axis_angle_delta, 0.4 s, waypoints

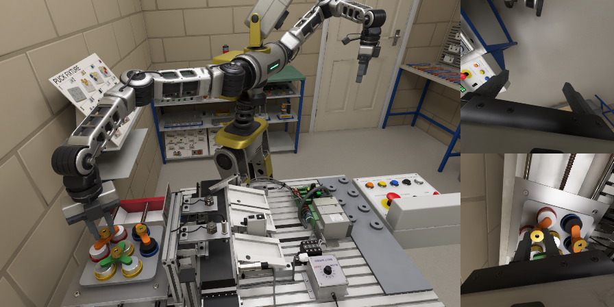R -9 -745 991, 0 0 -100, 45 90 0, 25. L 397 245 1162, 0 0 -100, 0 100 0, 110. Base. Camera 509 -959 1485, -46 72 -53, 86 52 -4

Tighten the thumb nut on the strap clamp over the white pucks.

right position: 0.0 -0.1 0.0; rotation: 0.00 0.00 -1.00 23.6; gripper: 4.0
left position: 0.0 0.0 0.0
base: 0.0 0.0 0.0
